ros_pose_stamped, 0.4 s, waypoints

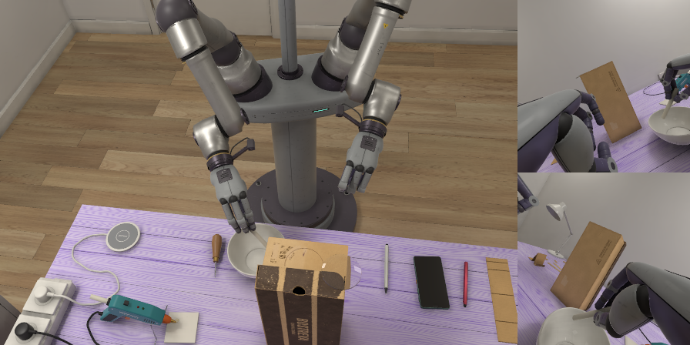R 637 -175 145, 53 21 -82, 83 9 56, 3, tips 17 41 136, 23 60 138, 6 60 138, -12 55 134. L 606 57 183, 38 -37 -85, -84 23 -48, 9, tips 17 -29 113, 25 -73 114, 5 -36 99, -11 -30 88. Camera 1283 -112 1095, -65 -2 -76, 8 99 -9
right_pose: {position: {x: 0.6373, y: -0.1749, z: 0.1446}, orientation: {x: 0.621, y: 0.724, z: 0.265, w: 0.140}}
right_gripper: {position: 0.0028}
right_thumb: {thumb_x: 0.0168, thumb_y: 0.0405, thumb_z: 0.1362}
right_index: {index_x: 0.0232, index_y: 0.0598, index_z: 0.1379}
right_middle: {middle_x: 0.0055, middle_y: 0.0599, middle_z: 0.1379}
right_ring: {ring_x: -0.0121, ring_y: 0.0546, ring_z: 0.1341}
left_pose: {position: {x: 0.6055, y: 0.0567, z: 0.1832}, orientation: {x: -0.557, y: 0.783, z: -0.272, w: 0.051}}
left_gripper: {position: 0.0090}
left_thumb: {thumb_x: 0.0173, thumb_y: -0.0293, thumb_z: 0.1126}
left_index: {index_x: 0.0251, index_y: -0.0732, index_z: 0.1139}
left_middle: {middle_x: 0.0055, middle_y: -0.0364, middle_z: 0.0986}
left_ring: {ring_x: -0.0109, ring_y: -0.0304, ring_z: 0.0879}

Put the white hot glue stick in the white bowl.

right_pose: {position: {x: 0.6428, y: -0.1997, z: 0.1303}, orientation: {x: 0.668, y: 0.680, z: 0.279, w: 0.116}}
right_gripper: {position: 0.0000}
right_thumb: {thumb_x: 0.0176, thumb_y: 0.0517, thumb_z: 0.1323}
right_index: {index_x: 0.0222, index_y: 0.0519, index_z: 0.1350}
right_middle: {middle_x: 0.0055, middle_y: 0.0552, middle_z: 0.1357}
right_ring: {ring_x: -0.0123, ring_y: 0.0554, ring_z: 0.1342}
left_pose: {position: {x: 0.6009, y: 0.0696, z: 0.1872}, orientation: {x: -0.539, y: 0.796, z: -0.268, w: 0.064}}
left_gripper: {position: 0.0095}
left_thumb: {thumb_x: 0.0176, thumb_y: -0.0287, thumb_z: 0.1128}
left_index: {index_x: 0.0253, index_y: -0.0732, index_z: 0.1138}
left_middle: {middle_x: 0.0055, middle_y: -0.0366, middle_z: 0.0980}
left_ring: {ring_x: -0.0109, ring_y: -0.0304, ring_z: 0.0881}
